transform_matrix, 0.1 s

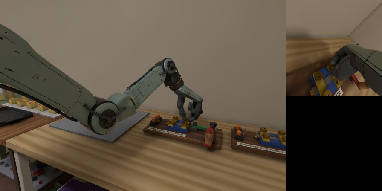R 749 -287 69, 0 0 -100, 53 -85 0, 11, tips 15 40 148, 31 72 150, 7 68 148, -13 52 68. Base. Camera -16 -432 362, 87 43 -24, 44 -90 0
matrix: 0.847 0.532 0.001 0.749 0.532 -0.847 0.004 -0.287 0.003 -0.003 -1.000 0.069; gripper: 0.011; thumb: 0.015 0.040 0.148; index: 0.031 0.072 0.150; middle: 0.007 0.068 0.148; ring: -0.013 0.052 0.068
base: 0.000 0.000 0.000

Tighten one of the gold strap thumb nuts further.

matrix: 0.912 0.409 -0.002 0.751 0.409 -0.912 -0.004 -0.286 -0.003 0.003 -1.000 0.069; gripper: 0.000; thumb: 0.029 0.069 0.137; index: 0.027 0.056 0.144; middle: 0.007 0.059 0.143
